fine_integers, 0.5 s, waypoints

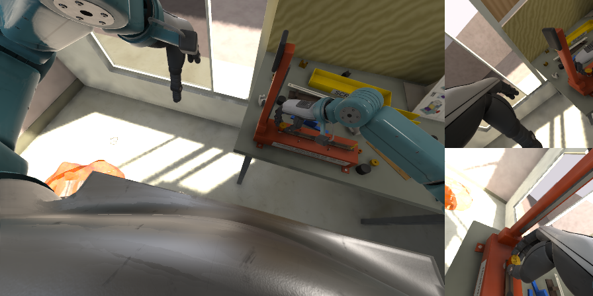R 477 -112 883, 5 6 -100, 56 82 7, 16, tips 16 29 124, 24 60 125, 6 60 125. L 388 158 1107, 0 0 -100, -100 0 0, 96, tips 15 12 123, 21 -106 124, 4 -106 125. Base. Camera 121 14 1361, 42 10 -90, 24 -97 0
47653,-11209,88273,9154,29762,1086,1647,1595,2854,12375,2355,6039,12522,600,5964,12469,38757,15793,110681,22213,-22210,-4,9600,1522,1198,12310,2118,-10567,12424,410,-10620,12530,0,0,0

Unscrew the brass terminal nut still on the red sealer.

47557,-11227,88302,-6281,30918,1303,140,1613,4388,11914,2171,5114,12214,568,5213,12106,38729,15792,110699,22213,-22211,-5,9600,1522,1198,12310,2118,-10567,12424,410,-10620,12530,-6,-2,-1
